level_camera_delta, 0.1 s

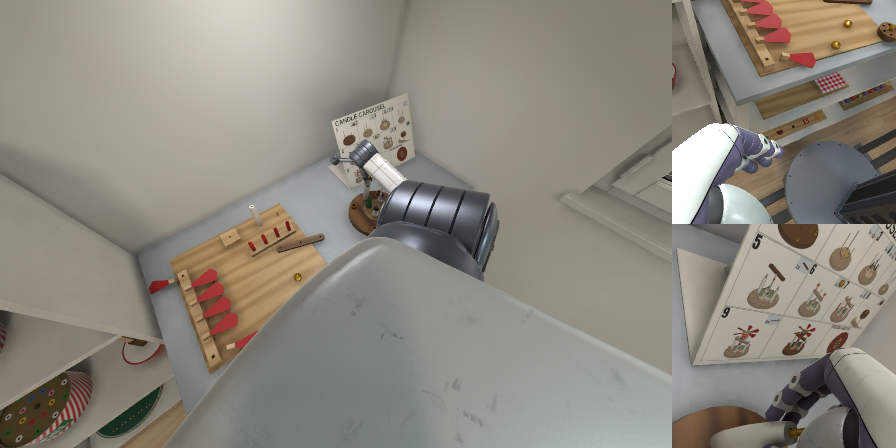R 127 629 653, 19 98 -5, 19 1 98, 15, tips 15 29 125, 23 58 126, 6 59 125, -10 43 58, -21 41 52. L -262 515 -301, 68 74 1, 41 -37 -83, 96, tips 15 12 123, 21 -106 124, 4 -106 125, -13 -107 122, -28 -104 102. Base. Head -58 55. Camera 1522, 0 82 57, 100 0 0

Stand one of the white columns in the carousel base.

R500502500500500500485t501509498i499494498m500498499r500500500l500500500 B500500500 E500500
